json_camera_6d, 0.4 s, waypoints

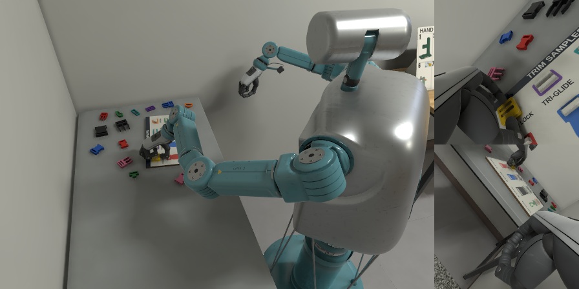R 133 -210 1423, -2 74 67, -88 31 -37, 0, tips 18 39 106, 19 51 108, 6 44 69. L -225 54 1185, -2 74 67, 99 -9 14, 15, tips 17 -26 107, 18 -67 108, 7 -45 63. Base. Camera 852, 2 -74 -67
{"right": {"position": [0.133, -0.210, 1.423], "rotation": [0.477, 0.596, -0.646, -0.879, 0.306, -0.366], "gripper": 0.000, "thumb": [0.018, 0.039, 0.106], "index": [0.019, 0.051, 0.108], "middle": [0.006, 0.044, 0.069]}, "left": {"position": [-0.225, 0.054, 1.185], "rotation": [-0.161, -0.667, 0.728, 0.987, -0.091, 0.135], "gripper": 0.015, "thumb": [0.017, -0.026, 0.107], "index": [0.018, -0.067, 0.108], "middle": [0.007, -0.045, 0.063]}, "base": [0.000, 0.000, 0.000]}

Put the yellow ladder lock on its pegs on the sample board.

{"right": {"position": [0.133, -0.210, 1.422], "rotation": [0.477, 0.596, -0.646, -0.879, 0.306, -0.366], "gripper": 0.000, "thumb": [0.018, 0.041, 0.106], "index": [0.019, 0.049, 0.107], "middle": [0.006, 0.044, 0.069]}, "left": {"position": [-0.225, 0.053, 1.185], "rotation": [-0.161, -0.667, 0.728, 0.987, -0.091, 0.135], "gripper": 0.016, "thumb": [0.017, -0.025, 0.107], "index": [0.018, -0.067, 0.108], "middle": [0.007, -0.045, 0.063]}, "base": [0.000, 0.000, 0.000]}
